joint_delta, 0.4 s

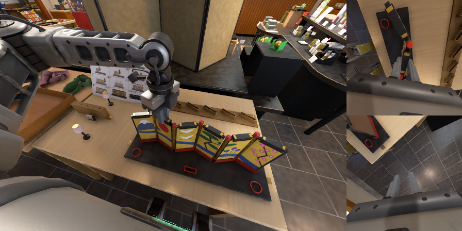R joints 132 78 -123 100 -80 97 -45, 390 -430 262, 0 0 -100, 91 -42 0, 24. L joints 98 41 -93 121 -84 89 148, 356 125 206, 0 0 -100, 93 -37 0, 16. Torso joints 393. Base. Head 16 48. Camera 116 22 505, 64 18 -74, 28 -96 0

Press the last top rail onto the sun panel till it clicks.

R498497499497501498499501 L477500485499471482498484
